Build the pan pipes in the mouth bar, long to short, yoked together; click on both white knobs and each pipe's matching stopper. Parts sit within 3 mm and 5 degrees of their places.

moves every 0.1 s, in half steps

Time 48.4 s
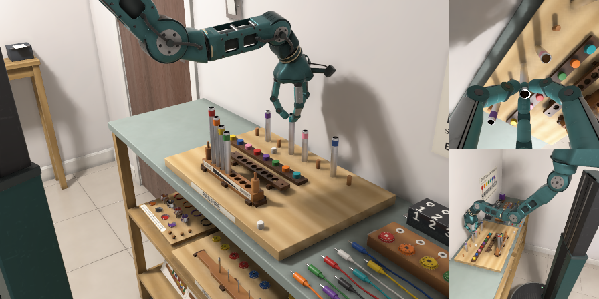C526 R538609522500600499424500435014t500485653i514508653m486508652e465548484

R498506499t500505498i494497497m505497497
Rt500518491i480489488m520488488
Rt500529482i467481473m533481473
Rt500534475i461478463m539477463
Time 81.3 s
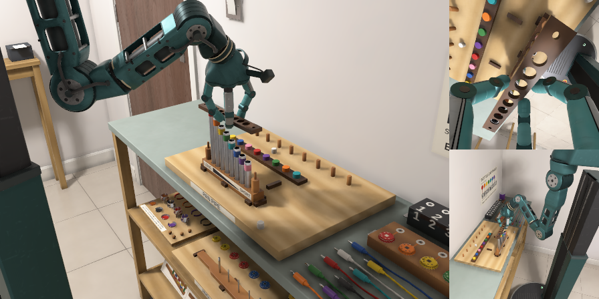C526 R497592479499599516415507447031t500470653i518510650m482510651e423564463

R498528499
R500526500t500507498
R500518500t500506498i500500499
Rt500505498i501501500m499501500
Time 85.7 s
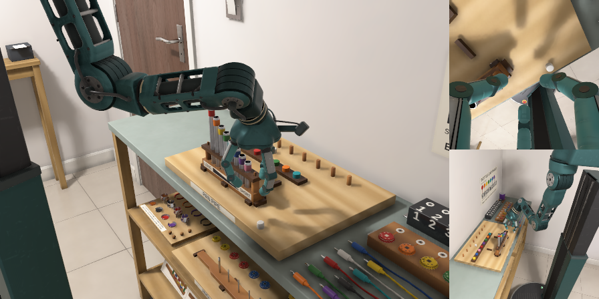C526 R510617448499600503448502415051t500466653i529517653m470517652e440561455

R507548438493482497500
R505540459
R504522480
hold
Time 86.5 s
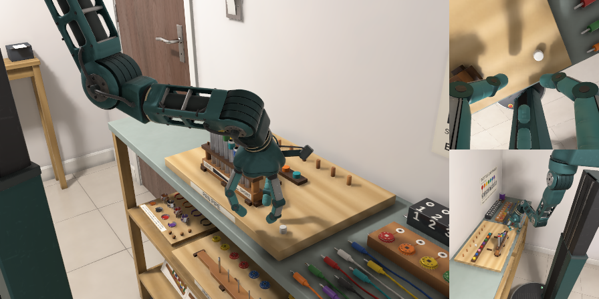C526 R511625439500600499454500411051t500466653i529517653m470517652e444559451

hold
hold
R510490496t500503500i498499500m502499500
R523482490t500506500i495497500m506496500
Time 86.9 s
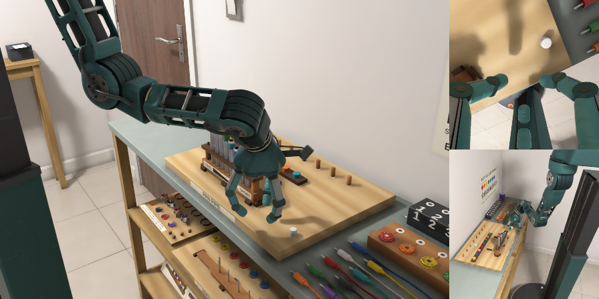C526 R512625438500600499454500411051t500467653i529517653m470517652e444559451

R543486483m504498500
R555498476t500506500i495497500m504498500
R552508478t500504500i496498500m504498500
R536516484t500501500i499499500m501499500
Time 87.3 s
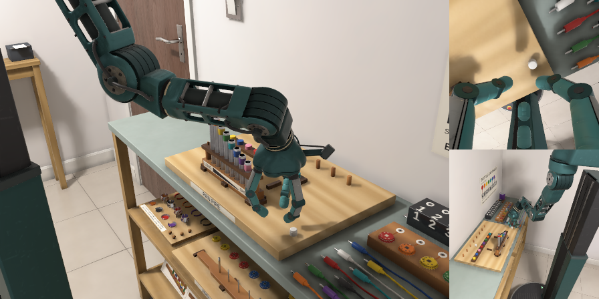C526 R522624434500600500454500411037t500474653i523513653m475514652e455554446

R517512494t500506498i492495497m507496498
Rt500501500i499499500m502499500
hold
R498500499
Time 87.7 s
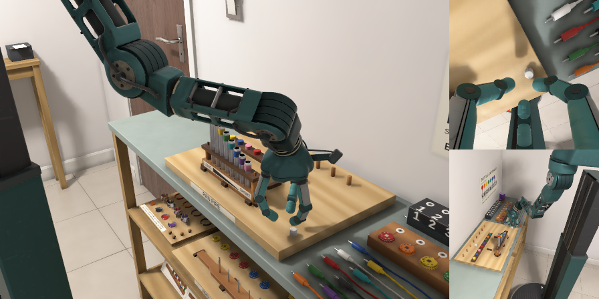C526 R524625433500600499454500411031t500476652i520512652m479512652e457552445

hold
hold
hold
hold
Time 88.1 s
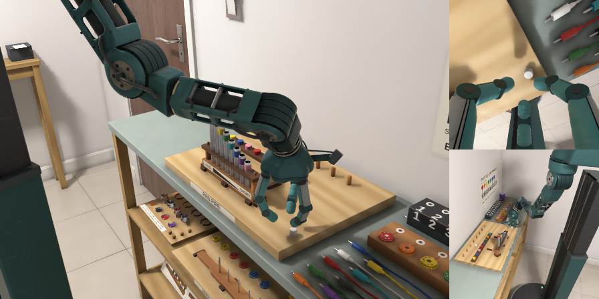C526 R524626433500600500454500411032t500476653i521512653m479512652e457552445

R507488499
R515482495
R519494490
R516514491
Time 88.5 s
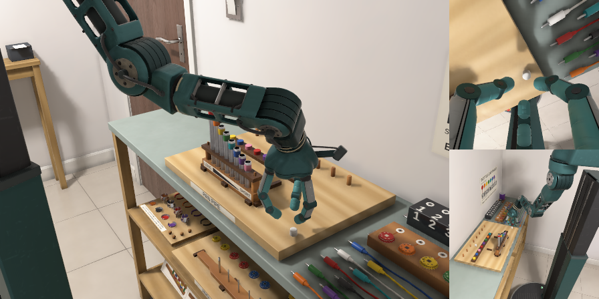C526 R526624432500600499454500411032t500476653i521512653m479512652e460551444

R511514494
hold
hold
hold
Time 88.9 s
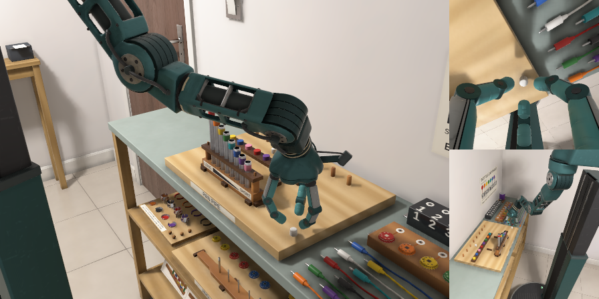C526 R528625431500600500454500411032t500476653i521512653m479512652e462549443

hold
R497518501t500503500i497498500m502499500
R497534501t500509500i492496500m507496500
R497538501t500507500i495497500m505497500
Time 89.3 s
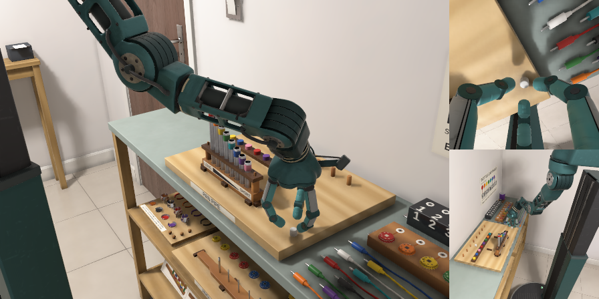C526 R527629432500600500454500411027t500479653i519511653m480511652e463549442

R500530500t500505498i494496497m506497498
R500518500t500502500i498499500m501499500
Rt500504500i496498500m503498500
Rt500503501i498499501
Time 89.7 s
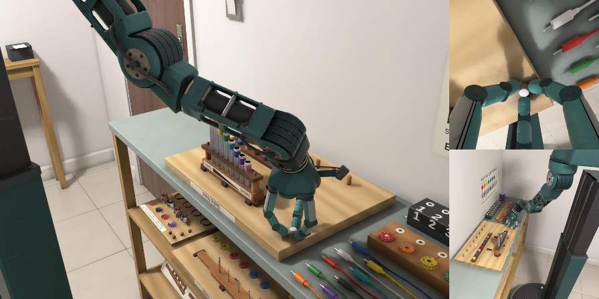C526 R527633431500600499454500411016t500484652i514508652m485509652e465547441

Rm503498500
Rt500503498i496498498m504498498
R499498502t500508496i490494494m509495495
R498484506t500512493i484491490m515492491
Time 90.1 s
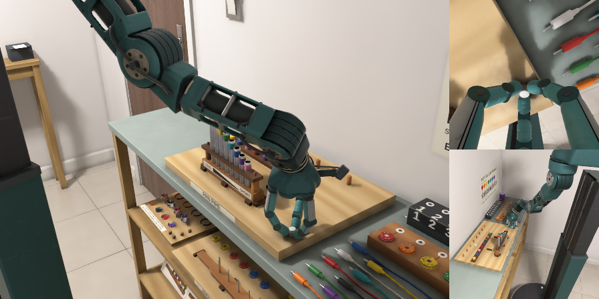C526 R527633432500600499454500411011t500487652i512507652m487508652e465547442

R495466513
R484456528i486492492
R473454545t500510495
R464454563m515492491
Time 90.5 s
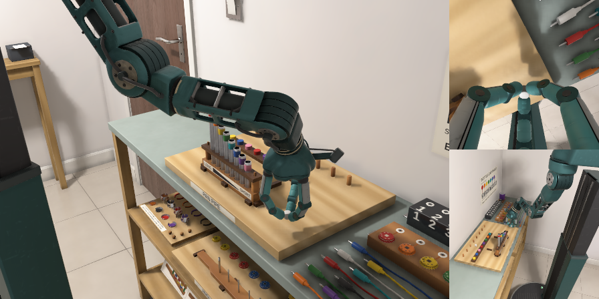C526 R524625437500600499454500411009t500488651i510506651m487507651e456553447

R460452574
R457450580502500501500
R458452578
R461458571
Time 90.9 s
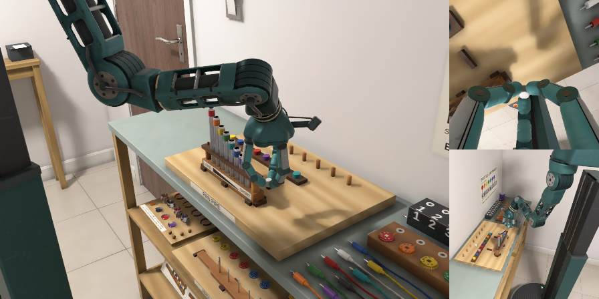C526 R516615452501600500454500411009t500488651i510506651m487507651e444560456

R467466562
R474480548
R482494534
R491502518
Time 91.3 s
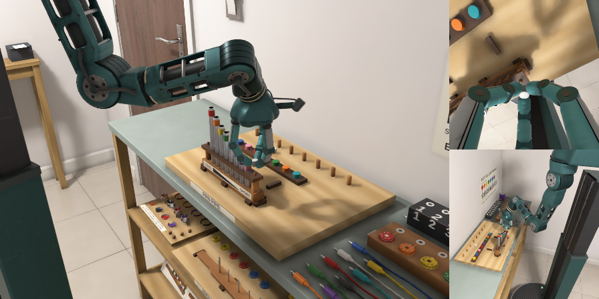C526 R510610463500600500454500411009t500488651i510506651m487507651e438562460

hold
hold
hold
hold
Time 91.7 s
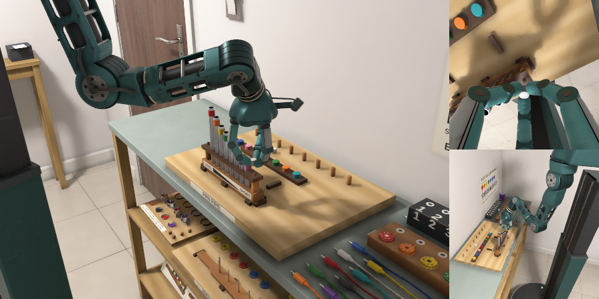C526 R510610463500600500454500411009t500488651i510506651m487507651e438562460

R502510501
R502520501
R503522499
R503520499
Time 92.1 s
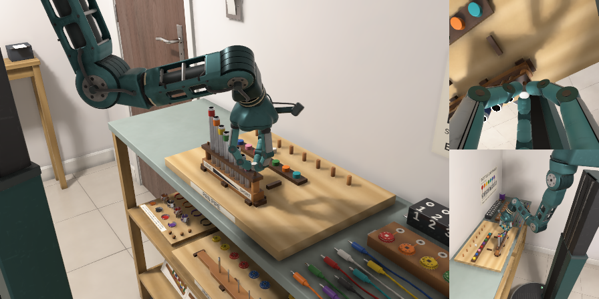C526 R510613464500600500454500411009t500488651i510506651m487507651e438562460

R502516501
R500514500
R500508500
hold
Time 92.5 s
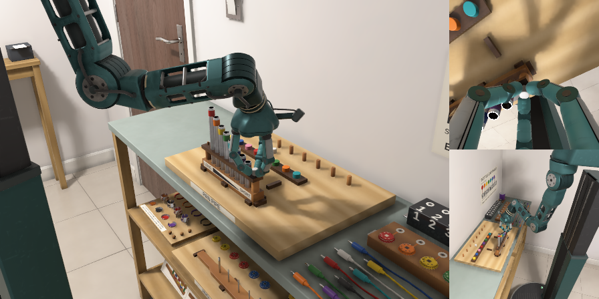C526 R511616463500600500454500411009t500488651i510506651m487507651e438562460

hold
R497500501t500507497i489495495m511493494
Rt500502499i496498498m504498498
R497500501t500499500i501500500m499500500
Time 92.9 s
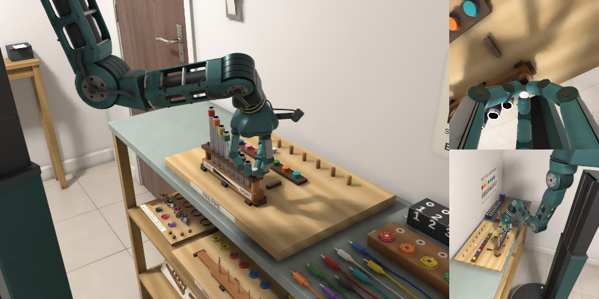C526 R511616464500600500454500411010t500488652i511506652m487507651e437562460

Rm499501500
R497492501t500498500i501501500m498501500
R497486501
Ri500500499
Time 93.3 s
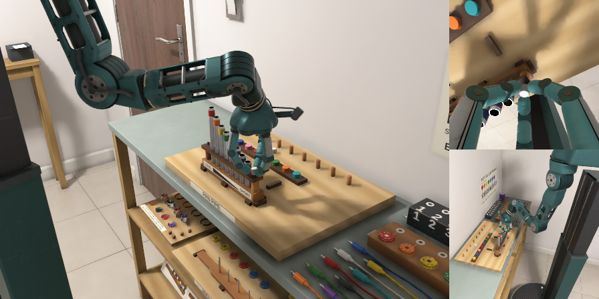C526 R510615464500600500454500411014t500486652i513507652m485508652e437562460

R500496500
Rt500498500i502501500
Rm500500501
Rt500497501i503501501
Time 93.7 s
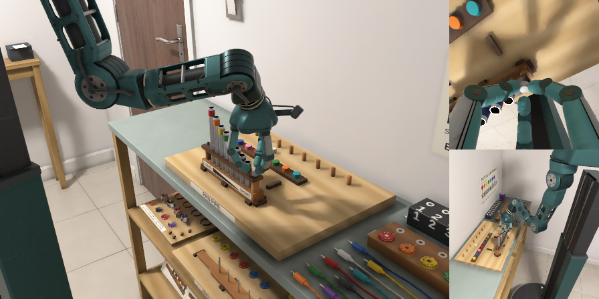C526 R510614464500600500454500411016t500484652i514508651m485509652e437562460

Rt500501501i499500501m501500501
Rt500504501i497498501m504498500
Rt500505500m504497500
Rt500505500i496497500m505497500
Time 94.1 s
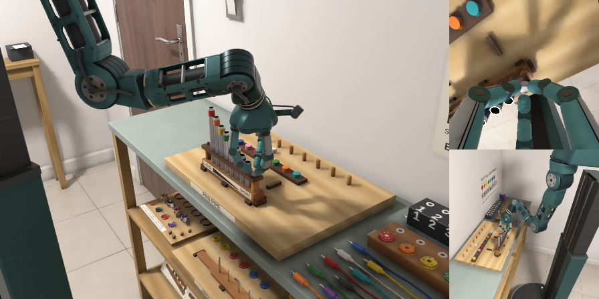C526 R510614464500600500454500411011t500487653i512507653m488507653e437562460

Rt500502499i497498499m502499499
Rt500505497i493496496m506497496
hold
R500508500t500506498i492495496m506496497
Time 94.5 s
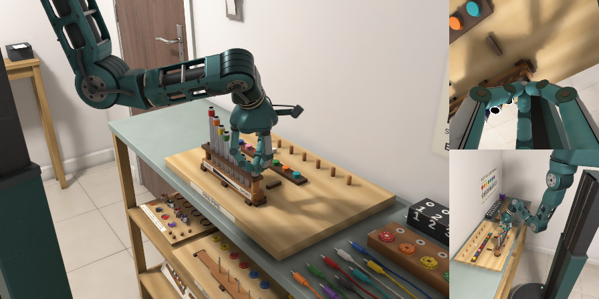C526 R510614464500600500454500411003t500491651i509505651m492505650e437562460

R500516500m504498499
R499522502m505497498
R499526502t500504499i493496497m506496498
Rt500505498i492495496m507496497
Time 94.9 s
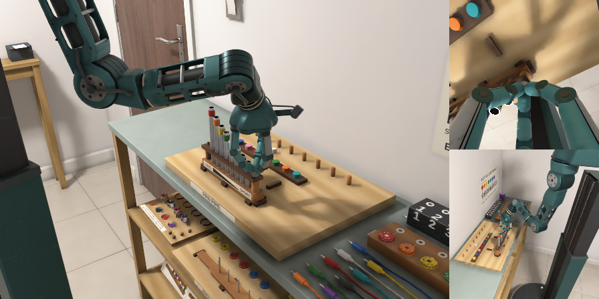C526 R510614463502600500454501411002t500492651i509505651m491505650e438562460

R499524502t500506497i491495495m508495496
R499514502i490494495m509495496
R499506502t500507497i489494494m510494495
R499504502t500507496i488493493m511493494
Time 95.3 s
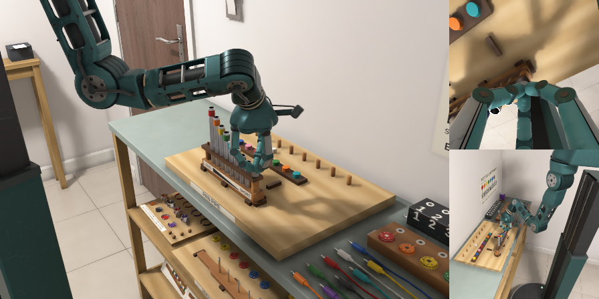C526 R510614463501600500454500411001t500493650i508505651m492505651e438562460

Rt500508496i487492492m512493493
Ri486492491m513492492
Rt500509495i485491490m514492491
Rt500510494m515491490
Ri484491489
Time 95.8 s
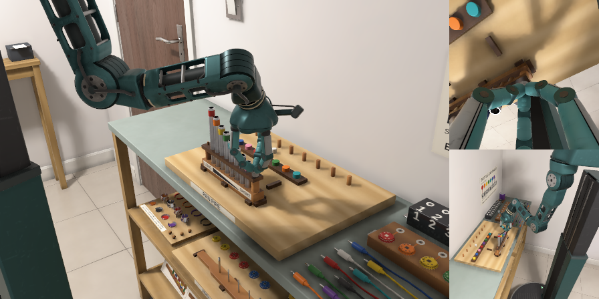C526 R510614463501600500454500411000t500493650i508505651m492505651e437562460

Rt500505497i489494493m510494494
Rt500496500i500500498m500500498
Rt500489502i507504501m493504501
Rt500488503i508505502m492505502
Rt500488503i509505503m491505503
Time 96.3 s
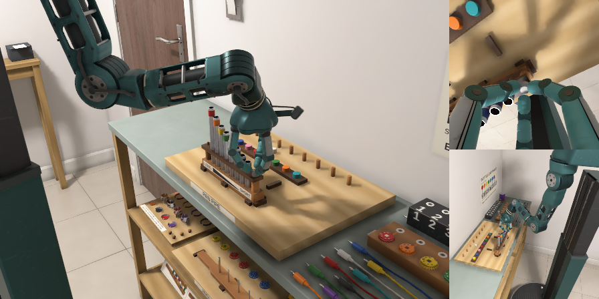C526 R510615464500600500454500411016t500483652i514508652m486508652e437562460

R500502500t500496501m496502502
R500506500i501501500
R500510500t500502500
hold
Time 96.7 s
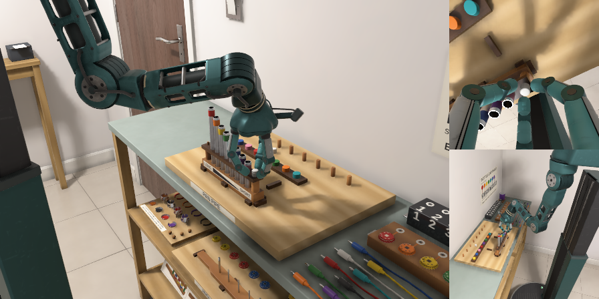C526 R510616464500600500454500411021t500481653i517510653m483510653e437562460

R500502500
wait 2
Rt500505500i496497500m505497500
hold
Ri496497500
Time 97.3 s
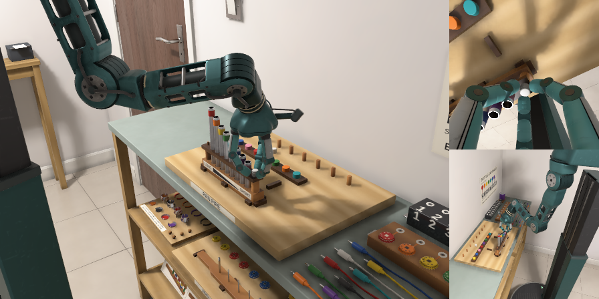C526 R510616464500600500454500411015t500485653i514508653m486508653e437562460

Rt500504498i495497498m505497497
R500498500t500501499i497498499m501499499
R500494500
R500492500
Ri497498499
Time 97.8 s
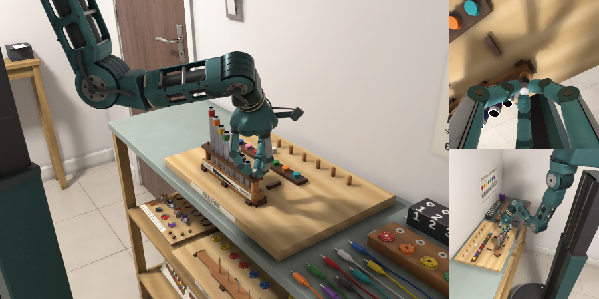C526 R510615464500600500454500411012t500486652i513508653m488507653e437562460

Rm501499500
Ri496498499
Rt500501500
Rt500502500m502499499
Ri496498498
Rt500495500i501501498m496502499
R499498502t500488499i507504498m490506499
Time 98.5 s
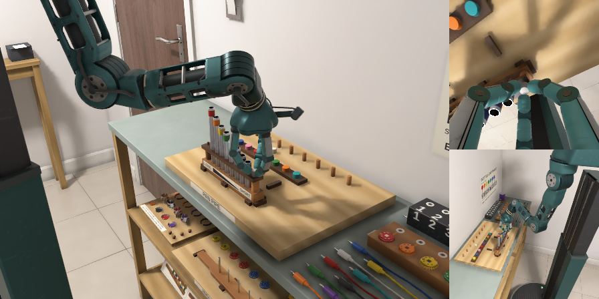C526 R510615464500600500454500411014t500484653i513508652m487508652e437562460

Rt500486499i509505498m488507499
Rt500492500i508505500m493504501
R500486500t500498500
R500460500500502500500t500502500i502501501
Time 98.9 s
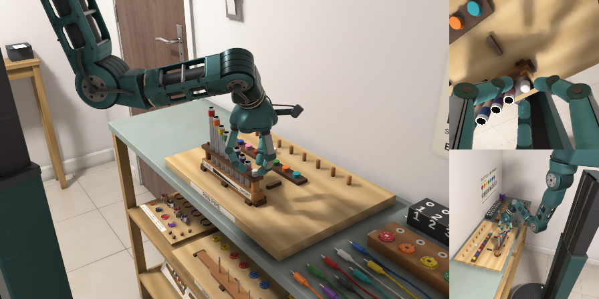C526 R510613464500600500454500411034t500474652i521512652m478513653e437562460

R501442503500504500500
R501442507500506500500t500501500
R504460521500506500500
R510484539500510500500
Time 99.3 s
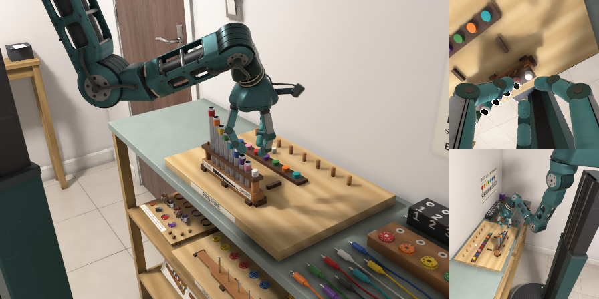C526 R511603467501600500451500413034t500475652i522513652m478513653e438562460

R517508561500514500500
R522524580500518500500
R526532592500520500500
R525536598500520500500
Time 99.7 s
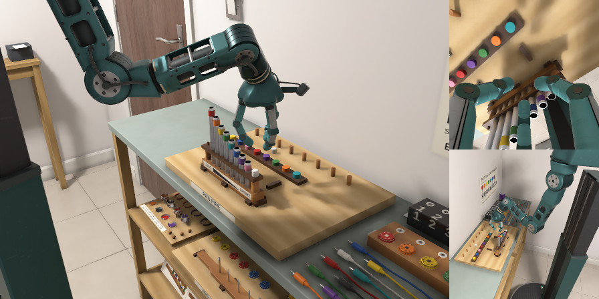C526 R516608483500600500440500420033t500475652i522513652m478513653e440562464

R525538600500522500500
R525536600501522498500
R527536599501522498500
R527536599501522498500
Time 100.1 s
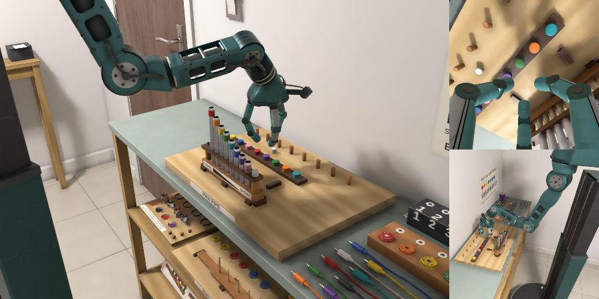C526 R521615504499600499428499431033t500475652i522513652m478513653e445560471

R526536597501520498500
R523536593501516498500
R519534576503512499500
R513534555
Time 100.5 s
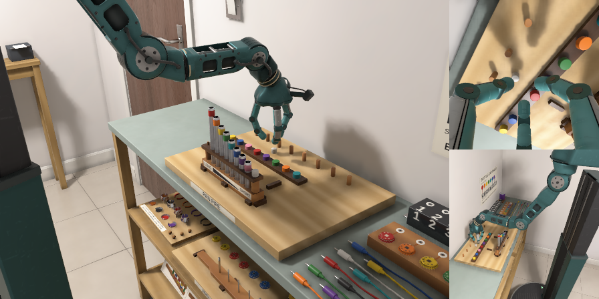C526 R526623521499600500421499439033t500475652i522513652m478513653e453555481

R508526529501502498500
R504512512
hold
hold
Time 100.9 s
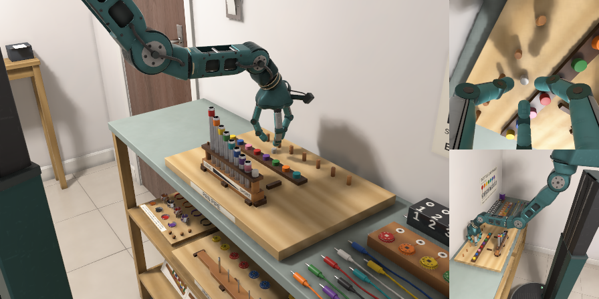C526 R527625524500600500421500439033t500475652i522513652m478513653e456553483

R501518498t500502500i498499500m503498499
R501536498t500508500i493496500m508495499
R500540500t500511500i490494500m510494499
R502530501t500502499i497499499m503498499
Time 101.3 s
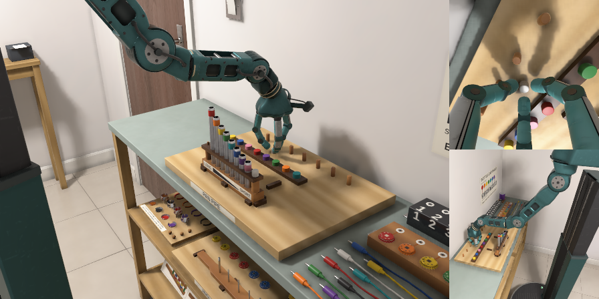C526 R527632524500600500421500439017t500484652i515509652m485508652e457552484

R500518500t500506497i492495496m508495496
Rt500503500i497498500m502499500
Rt500503500i497498499m503498499
Rt500506498i492496497m507496497
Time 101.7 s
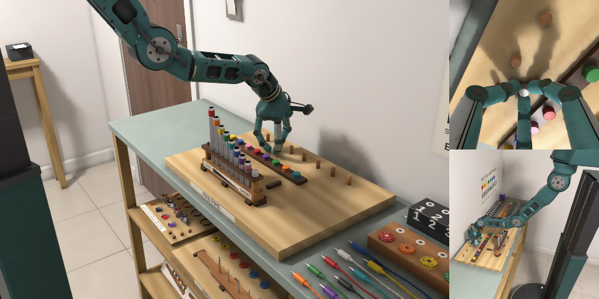C526 R527633524500600500421500439012t500485652i512507651m488507651e458551485

Rt500510494i486492491m514492491
hold
Rt500511495i487493492m514492492
R500496500i487493493
